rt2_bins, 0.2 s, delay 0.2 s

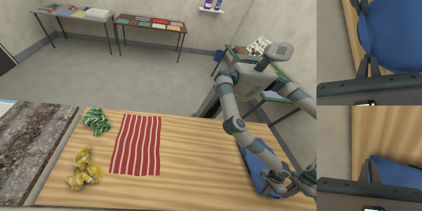R 815 19 845, 39 13 -91, -92 1 -40, 6. L 815 166 844, 39 -17 -91, -92 1 -40, 9. Base. Camera 891 -792 1752, -63 5 -77, -5 99 11

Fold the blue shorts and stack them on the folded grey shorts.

0 128 128 127 128 128 128 245 128 128 128 129 128 128 245 128 128 128
